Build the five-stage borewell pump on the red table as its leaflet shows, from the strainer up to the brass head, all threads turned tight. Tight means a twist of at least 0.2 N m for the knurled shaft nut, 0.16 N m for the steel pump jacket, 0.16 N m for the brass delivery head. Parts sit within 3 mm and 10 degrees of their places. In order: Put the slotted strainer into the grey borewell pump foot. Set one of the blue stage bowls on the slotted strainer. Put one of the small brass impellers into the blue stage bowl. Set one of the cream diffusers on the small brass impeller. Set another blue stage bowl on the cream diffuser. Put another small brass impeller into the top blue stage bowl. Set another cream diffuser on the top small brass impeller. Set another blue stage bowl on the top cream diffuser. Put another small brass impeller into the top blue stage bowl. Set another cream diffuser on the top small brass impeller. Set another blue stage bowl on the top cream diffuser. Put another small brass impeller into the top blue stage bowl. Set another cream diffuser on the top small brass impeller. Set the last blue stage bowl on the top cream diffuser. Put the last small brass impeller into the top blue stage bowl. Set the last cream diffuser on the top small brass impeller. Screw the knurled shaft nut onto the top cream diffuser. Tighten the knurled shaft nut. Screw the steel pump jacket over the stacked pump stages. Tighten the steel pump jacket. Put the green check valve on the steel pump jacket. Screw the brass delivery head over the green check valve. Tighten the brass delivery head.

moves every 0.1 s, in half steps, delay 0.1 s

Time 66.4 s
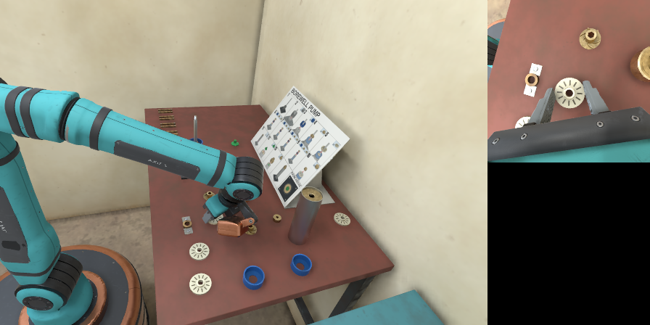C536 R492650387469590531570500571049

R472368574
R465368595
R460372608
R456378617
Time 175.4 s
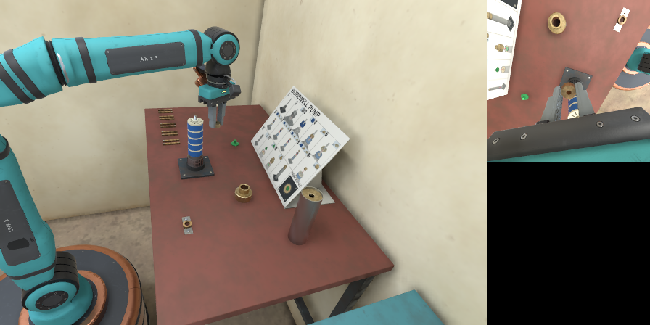C536 R486600437501600499437500423023

R403480577502482502500
R433502553502488502500
R463512529
hold
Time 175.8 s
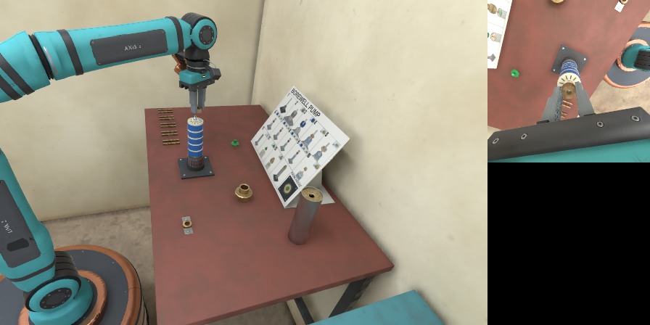C536 R471597449500600500445500416023

hold
hold
hold
R497510497
R497520497
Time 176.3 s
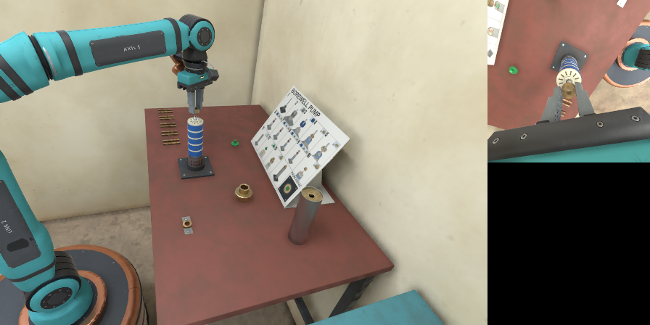C536 R470598450500600500446500416023

R497526497
R497524497
R498522498
R498520498
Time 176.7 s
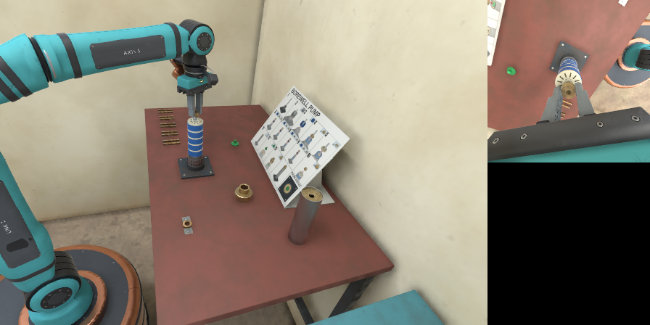C536 R470601450500600500446500416023

hold
hold
hold
R498500498500542500500
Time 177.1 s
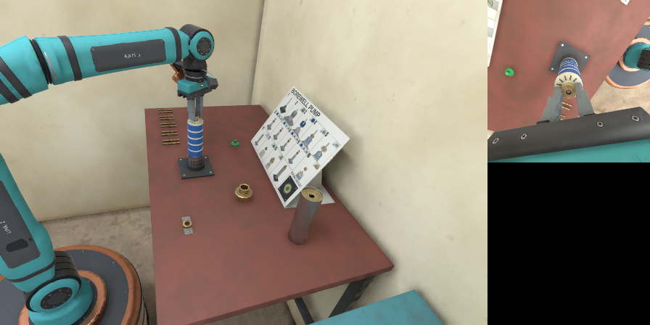C536 R470604450500600500446500416023

R498500498500586500500
R498500498500624500500
R498500498500640500500
R498500498500646500500
